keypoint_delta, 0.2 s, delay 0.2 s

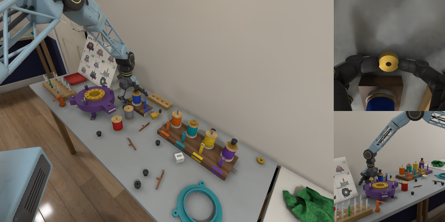R -189 640 885, 6 100 -3, 66 -2 75, 30, tips 0 -29 158, 30 117 164, 0 24 160, -30 112 167. Base. Camera 645, 5 63 78, 100 -8 0

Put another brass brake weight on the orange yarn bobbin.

R500451500508500510488501488t500505498i500491507m500495498r500487508 B500500500
